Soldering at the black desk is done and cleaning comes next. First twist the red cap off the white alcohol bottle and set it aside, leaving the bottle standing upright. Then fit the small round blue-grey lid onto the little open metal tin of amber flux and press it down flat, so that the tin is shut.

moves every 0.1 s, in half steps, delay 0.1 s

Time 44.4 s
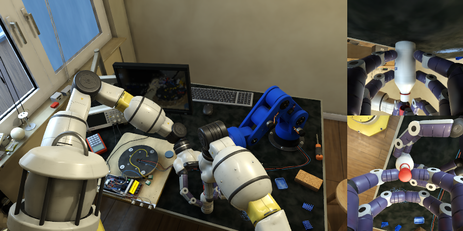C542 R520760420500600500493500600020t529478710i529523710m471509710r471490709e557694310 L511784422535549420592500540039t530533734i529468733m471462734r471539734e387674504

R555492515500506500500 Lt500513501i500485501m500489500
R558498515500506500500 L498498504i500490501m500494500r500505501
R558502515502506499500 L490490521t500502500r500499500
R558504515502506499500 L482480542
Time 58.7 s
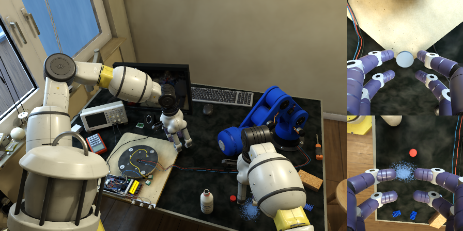C542 R557767419500600500520500598037t529469711i529531711m471532711r471468710e563699302 L482783513510599505457500590056t529541735i529460735m471459735r471541735e373643490

L491492494513500472500e416498495
L492494495511500476500e434498493
L495496496507500481500e452498493
L502498499504500488500
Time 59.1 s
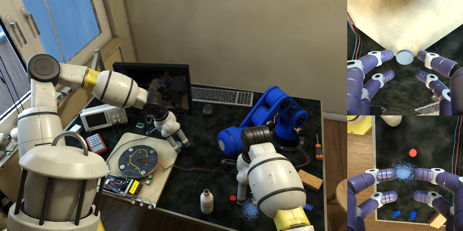C542 R557767419500600500520500598037t529469711i529531711m471532711r471468710e563699302 L481781512529595514457499590056t529541735i529459735m471459735r471541735e358642488

L507498503
L513500506
L514502507
L513502506
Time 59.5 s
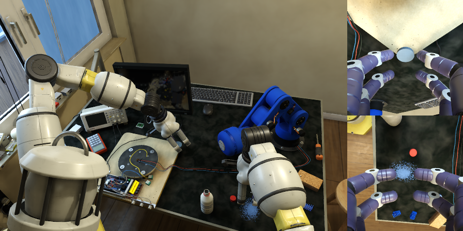C542 R557767419500600500520500598037t529469711i529531711m471532711r471468710e563699302 L483781513532594515457500590056t529541735i529459735m471459735r471541735e355641488

L513502506
L508504505
L504508502
L501508502
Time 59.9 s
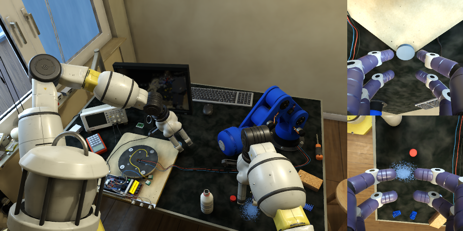C542 R557767419500600500520500598037t529469711i529531711m471532711r471468710e563698302 L485782514531594515457500590056t529541735i529459735m471459735r471541735e358642488

L500504500
L500502500
hold
hold
Lt500497500i500503500m500503500r500497500
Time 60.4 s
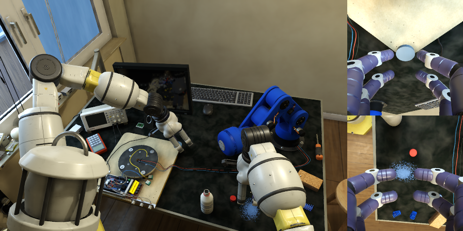C542 R557767419500600500520500598037t529469711i529531711m471532711r471468710e563699302 L485783514532594515457500590056t529541735i529459735m471459735r471541735e359642489

Lt500493500i500506500m500507500r500493500
Lt500496499i500506499m500505499r500494499
Lt500494500i500506500m500505500r500494500
Lt500495500i500506500m500505500r500495500
Lt500501500i500501500r500495500
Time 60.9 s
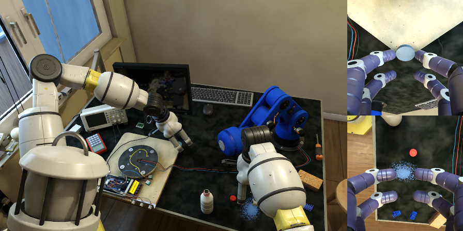C542 R557767419500600500520500598037t529469711i529531711m471532711r471468710e563699302 L485783514532594515457500590046t529536734i529465735m471464734r471535734e359642489

Lt500501499i500500499m500505500
Lt500495499i500506498m500502499r500497499
Lt500491498i500510498m500505498r500494498
Lt500489498i500513497m500508497r500491497
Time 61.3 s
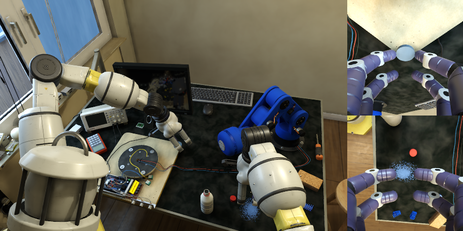C542 R557767419500600500520500598037t529469711i529531711m471532711r471468710e563699302 L485783514532594515457500590044t529535735i529466735m471470734r471530734e359642489

hold
Li500513496
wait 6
L500498500
L500496500
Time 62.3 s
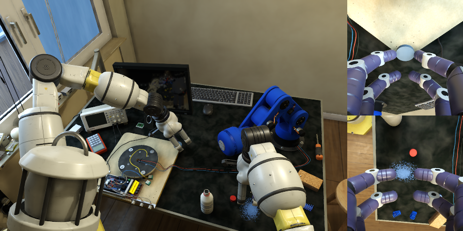C542 R557767419500600500520500598037t529469711i529531711m471532711r471468710e563699302 L485783514532594515457500590042t529533735i529466735m471477731r471522732e359642489

L500492500
L500490500
L500488500
L500486500
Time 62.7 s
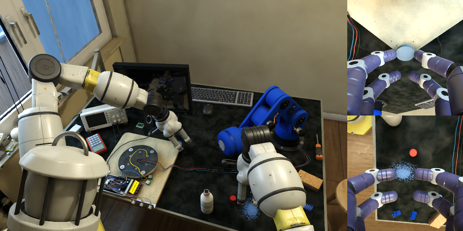C542 R557767419500600500520500598037t529469711i529531711m471532711r471468710e563699302 L485781514532594515457500590042t529533735i529466735m471477731r471522732e358642488

hold
hold
hold
hold
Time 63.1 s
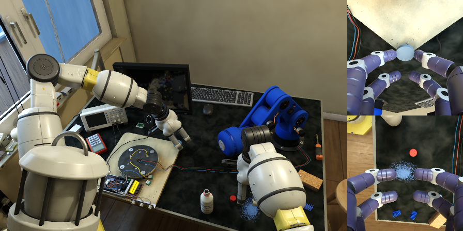C542 R557767419500600500520500598037t529469711i529531711m471532711r471468710e563699302 L485779514532594515457500590042t529533735i529466735m471477731r471522732e357641488

L500498500
R500492500e500492500 L500492500e503488498
R500480500e500480500 L500480500e507470493
R500464500e500466500 L502464499e512450490
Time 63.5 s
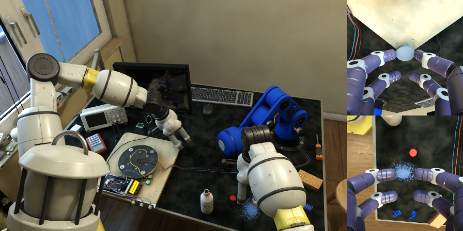C542 R557765419500600500520500598037t529469711i529531711m471532711r471468711e563697302 L485778514532594515457500590042t529533735i529466735m471477731r471522732e358639487

R500454500e498456501 L500452500e511440488
R500446500e497450499 L500446500e508436487
R500446500e497450499 L500446500e508438487
R500450500e498454501 L500450500e510442489
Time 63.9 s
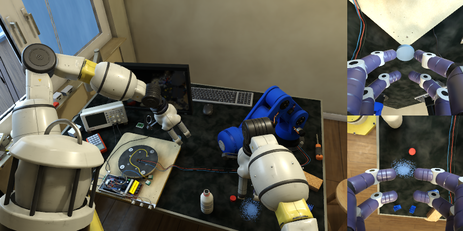C542 R557756419500600500520500598037t529469711i529531711m471532711r471468710e563689302 L485768514532594515457500590042t529533735i529466735m471477731r471522732e359629485

R500460500e500458500 L500458500e509448492
R501462502e500460500 L501462502e510448493
R500460500e500460500 L498462501e510448493
R500456500e500458500 L500456500e509446492
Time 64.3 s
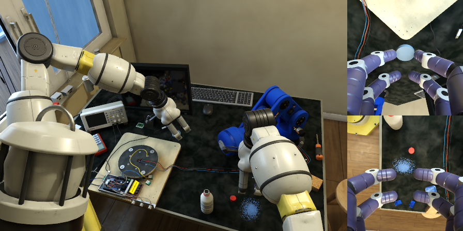C542 R557747419500600500520500598037t529469711i529531711m471532711r471468710e562680302 L485759514532594515457500590042t529533735i529466735m471477731r471522732e361617483

R500456500e500456500 L500456500e511444491
R500458500e500456500 L500458500e512444490
R500460500e500458500 L500460500e514444489
R500464500e502462499 L500462500e517442486
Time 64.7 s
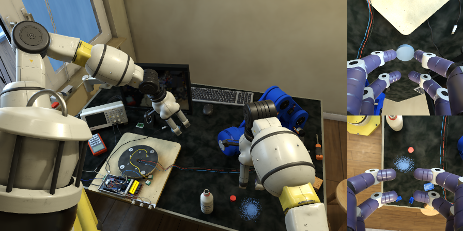C542 R557737419500600500520500598037t529469711i529531711m471532711r471468711e562671302 L485749514532594515457500590042t529533735i529466735m471477731r471522732e363605482

R499472498e502468499 L500472500e525444486
R500486500e502480499 L500486500e525458486
Le515480490
hold
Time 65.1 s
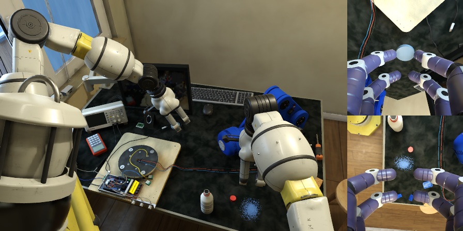C542 R557732419500600500520500598037t529469711i529531711m471532711r471468711e563664302 L485745514532594515457500590042t529533735i529466735m471477731r471522732e368594479

hold
hold
L488476500500502500500e457518514
L475454502499504503500e410540527
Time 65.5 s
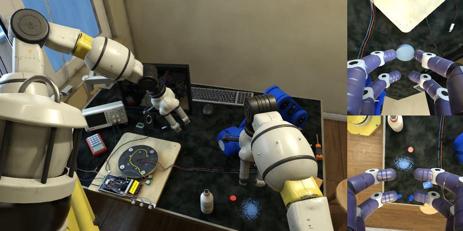C542 R557733419500600500520500598037t529469711i529531711m471532711r471468710e563664302 L485744514532594515457500590042t529533735i529466735m471477731r471522732e368594478

L461428506499506503500e388546525
L452416507498508501500
R502500499 L449406509498508501500
L444406513498508504500
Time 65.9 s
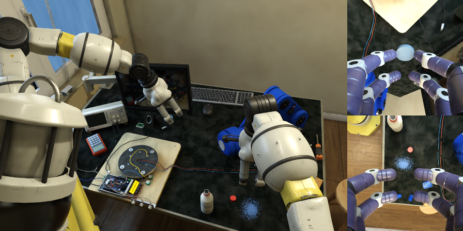C542 R557733419500600501520499598037t529469711i529531711m471532711r471468711e563664302 L476729515532594513461500592042t529533735i529466735m471477731r471522732e347601482

L443410518499508506500
L440414525499510506500
L437418531499510506500
L432420539499508506500
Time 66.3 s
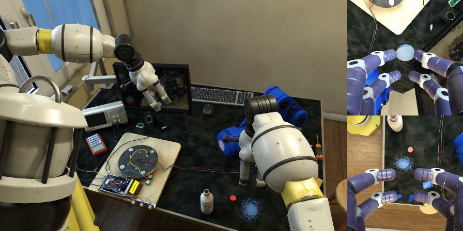C542 R557733419500600501520499598037t529469711i529531711m471532711r471468711e563664302 L464709519532594511468500595042t529533735i529466735m471477731r471522732e329604478

L432424542499508506500
L431428547499508506500
L432432549499508506500
L428432551500508507500
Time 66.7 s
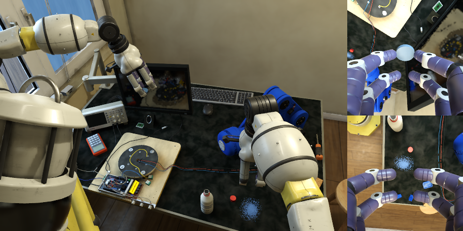C542 R557733419500600501520499598037t529469711i529531711m471532711r471468710e563664302 L449693528531595508474500597042t529533735i529466735m471477731r471522732e315609475

L430432550500508507500
L429432553500508507500e486506497
L432438561500508507500
L436444570500508507500
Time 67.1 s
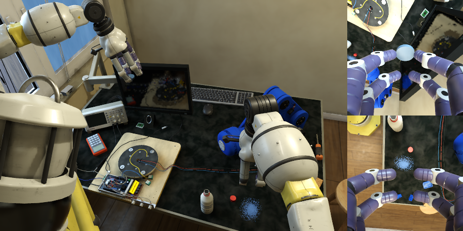C542 R557732419500600500520500598037t529469711i529531711m471532711r471468711e563664302 L434679538530595505481500598042t529533735i529466735m471477731r471522732e309613474

L442452580500510507500
L447458591502510506500
L456472598502510506500
L464484602502508506500e561482520
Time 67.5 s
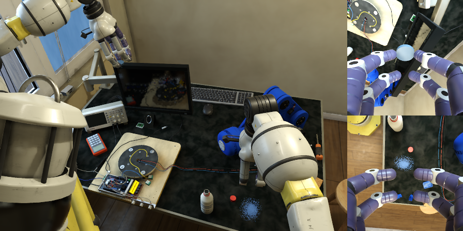C542 R557733419500600500520500598037t529469711i529531711m471532711r471468711e563664302 L422669556529596502489501599042t529533735i529466735m471477731r471522732e311614476

L475494602504506507500e569480522
L484498601506506506500e572486527
L487504597506506506500e575490528
L489506586505504504500e577482519
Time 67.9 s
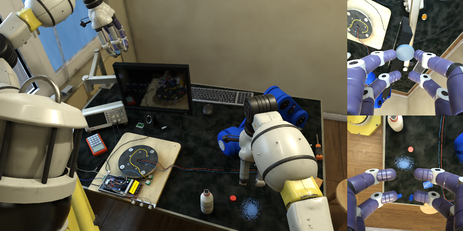C542 R557732419500600500520500598037t529469711i529531711m471532711r471468711e562664302 L416667577527596499496502600042t529533735i529466735m471477731r471522732e325613483

L492506579506504506500e577486516
L494508571508504505500e570496519
L495516565507502503500e565502520
L494520564505502504500e570512519
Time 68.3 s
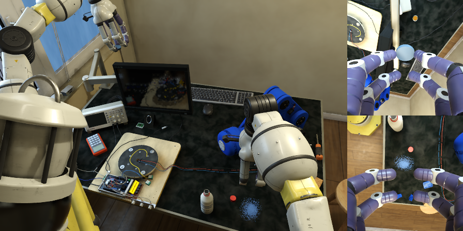C542 R557733419500600500520500598037t529469711i529531711m471532711r471468710e562664302 L414669592525597498501502600042t529533735i529466735m471477731r471522732e343612489

L495528563505502504500e570520524
L499546560505502504500e566528524
L501562557505502504500
L503576546
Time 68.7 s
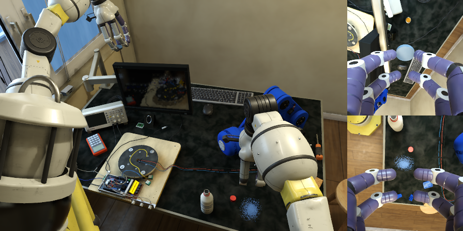C542 R557732419500600500520500598037t529469711i529531711m471532711r471468710e562664302 L413677605524597498503501600042t529533735i529466735m471477731r471522732e359618495

L505586533504500502500
L502576522
L503556515
L504528509
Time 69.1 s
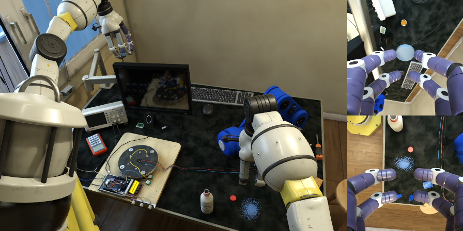C542 R557733419500600500520500598037t529469711i529531711m471532711r471468710e562664302 L414693611523597498504501600042t529533735i529466735m471477731r471522732e364627500

L502508503
hold
hold
L498526501
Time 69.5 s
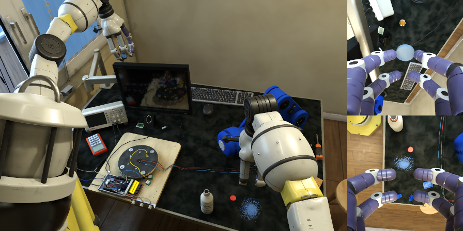C542 R557733419500600500520500598037t529469711i529531711m471532711r471468711e563664302 L414695612523597499504500600042t529533735i529466735m471477731r471522732e363627500

L501552502500498500500
L499580503499496498500
L499592503501496497500
L498602501
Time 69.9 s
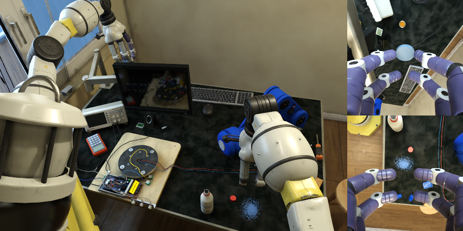C542 R557733419500600500520500598037t529469711i529531711m471532711r471468711e563664302 L414708612523597499502500600042t529533735i529466735m471477731r471522732e360629500

L500604500502496499500
L500606500
L500606500501496497500
L501602497
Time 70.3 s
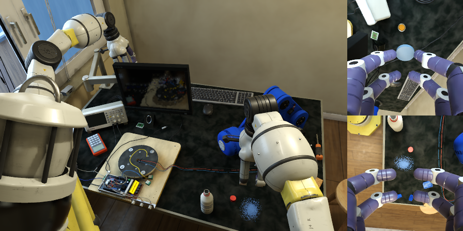C542 R557733419500600500520500598037t529469711i529531711m471532711r471468710e563664302 L414730612523597499500501600042t529533735i529466735m471477731r471522732e355635502

L500596496
L502586492502498499500
L502580492
L502576492
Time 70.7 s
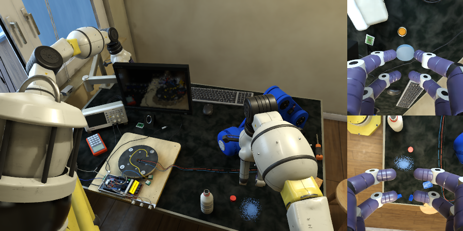C542 R557733419500600500520500598037t529469711i529531711m471532711r471468710e563664302 L415750611524597499499501600042t529533735i529466735m471477731r471522732e353641504

L500572493
L500562493
L501548494
L501526497
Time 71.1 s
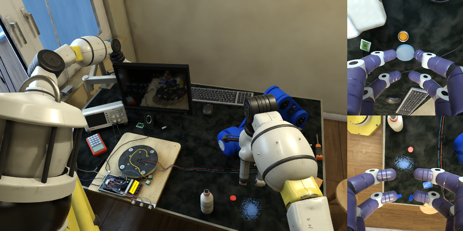C542 R557733419500600500520500598037t529469711i529531711m471532711r471468711e563664302 L415764609524597500499501600042t529533735i529466735m471477731r471522732e352647505

hold
hold
hold
hold
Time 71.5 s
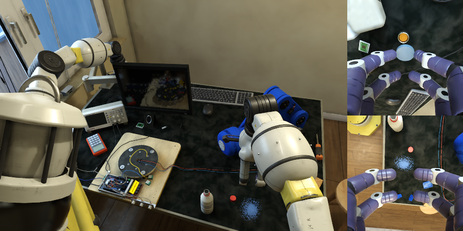C542 R557733419500600500520500598037t529469711i529531711m471532711r471468711e563664302 L415766609524597500499500600042t529533735i529466735m471477731r471522732e352648506

hold
hold
Le511490498
Le519482497
Le519482497
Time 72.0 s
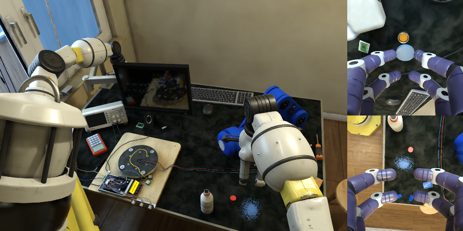C542 R557733419500600500520500598037t529469711i529531711m471532711r471468710e563664302 L415767609524597500498500600042t529533735i529466735m471477731r471522732e352647506

L500500500
hold
hold
hold
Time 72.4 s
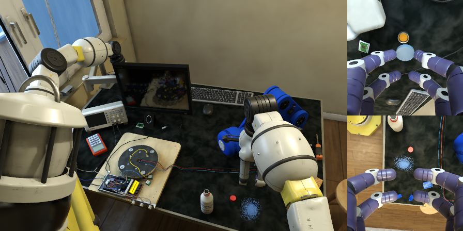C542 R557733419500600500520500598037t529469711i529531711m471532711r471468710e563664302 L415767609524597500498500600042t529533735i529466735m471477731r471522732e355645505

hold
L501520497
L501544497
L500570496
L501578494
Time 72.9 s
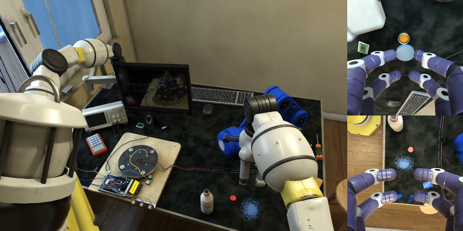C542 R557732419500600500520500598037t529469711i529531711m471532711r471468711e563664302 L415771608524597500499500600042t529533735i529466735m471477731r471522732e356647506

L500570493
L501554497t500490497i500512497
L502534499
L500520500
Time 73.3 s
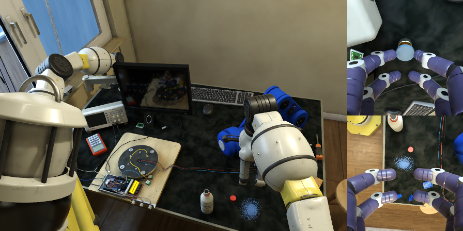C542 R557733419500600500520500598037t529469711i529531711m471532711r471468710e562664302 L415785607524597500499501600042t529533735i529466735m471477731r471522732e358654508

L500510500
L500506500
L500504500
hold
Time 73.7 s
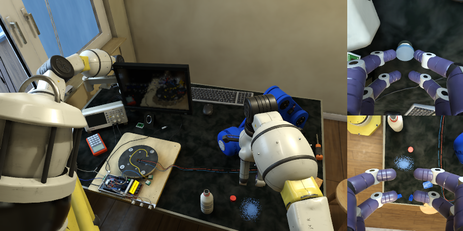C542 R557733419500600500520500598037t529469711i529531711m471532711r471468710e563664302 L416788607524597500499500600042t529533735i529466735m471477731r471522732e358655508

L500502500
L500502500
hold
hold
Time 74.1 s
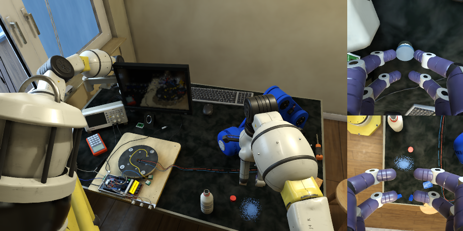C542 R557733419500600500520500598037t529469711i529531711m471532711r471468711e563664302 L416789607524597500499500600042t529533735i529466735m471477731r471522732e358655508

hold
hold
L497500499
hold
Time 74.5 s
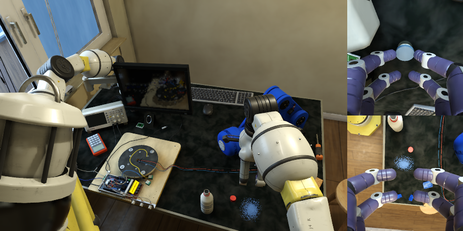C542 R557733419500600500520500598037t529469711i529531711m471532711r471468711e563664302 L416789607524597500499500600042t529533735i529466735m471477731r471522732e358655508

L496500500
L496500500
L493500500
hold
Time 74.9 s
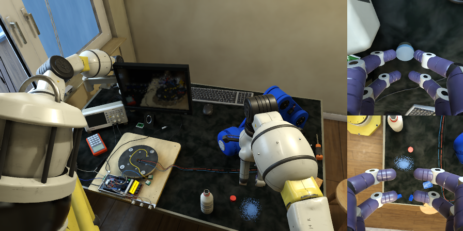C542 R557733419500600500520500598037t529469711i529531711m471532711r471468711e563664302 L415789607524597500499500600042t529533735i529466735m471477731r471522732e357655508

L496500500
hold
L497502499
L497504499
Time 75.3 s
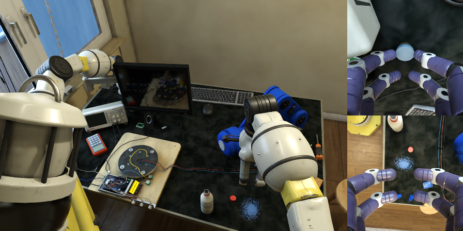C542 R557733419500600500520500598037t529469711i529531711m471532711r471468710e563664302 L414789607524597500499500600042t529533735i529466735m471477731r471522732e357655508

hold
L500504500
L500504500
hold
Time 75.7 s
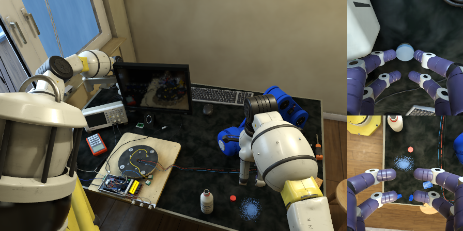C542 R557733419500600500520500598037t529469711i529531711m471532711r471468711e563664302 L414790607524597500499500600042t529533735i529466735m471477731r471522732e356656508

L498502501
hold
L500504500
hold
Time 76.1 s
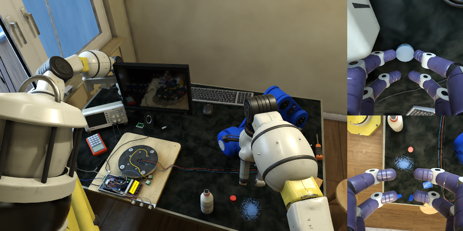C542 R557733419500600500520500598037t529469711i529531711m471532711r471468711e563664302 L413790607524597500499500600042t529533735i529466735m471477731r471522732e357656508

L500504500
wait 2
Li500515495m500502499r500497499
L500506500t500487496i500519494m500506498r500493498
L500508500i500520494m500507498
L500510500t500486495r500495498
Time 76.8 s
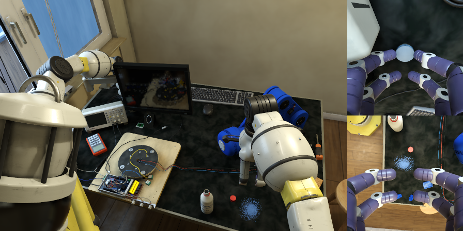C542 R557733419500600500520500598037t529469711i529531711m471532711r471468710e563664302 L413790607524597500498500600041t529533735i529466735m471479731r471519731e357656508

Lt500487496i500518495m500501500r500499500
L499512498t500489497i500516496m500497501r500502501
Lt500490497i500515496m500496501r500504501
Lt500491497i500514496m500496501r500504501
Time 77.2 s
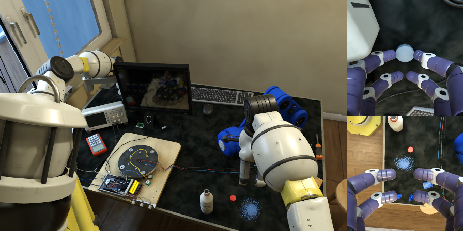C542 R557733419500600500520500598037t529469711i529531711m471532711r471468711e563664302 L413791607524597500498500600041t529533735i529466735m471482730r471516730e357656508

Li500513497m500497501r500504501
Lt500489497i500516496m500501500r500499500
Lt500486495i500521494m500505498r500495498
Lt500485495i500522493m500507497r500493497
Lt500488496i500517495m500504498r500496498
